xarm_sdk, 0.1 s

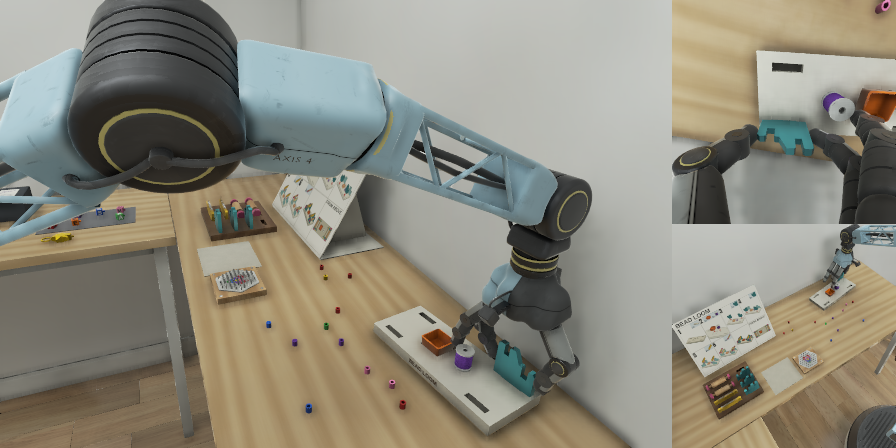R 841 -419 67, 10 -1 -100, 9 100 0, 66, tips 0 -46 175, 30 95 176, 0 43 178, -30 98 175. Base. Camera 283 -665 529, 56 73 -40, 80 -61 2
arm.set_servo_cartesian([840.7, -419.0, 67.1, 179.9, 5.6, 174.7])
arm.set_gripper_position(369)
arm.move_thumb(0.0, -46.2, 175.4)
arm.move_index(30.3, 94.8, 176.0)
arm.move_middle(0.0, 43.3, 177.6)
arm.move_ring(-30.3, 98.4, 175.2)
base.move(0.0, 0.0, 0.0)

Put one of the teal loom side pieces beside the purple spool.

arm.set_servo_cartesian([840.1, -418.5, 66.5, 180.0, 5.7, 174.7])
arm.set_gripper_position(366)
arm.move_thumb(0.0, -46.6, 175.4)
arm.move_index(30.3, 94.5, 176.2)
arm.move_middle(0.0, 42.4, 178.5)
arm.move_ring(-30.3, 98.8, 175.1)
base.move(-0.2, 0.0, 0.0)
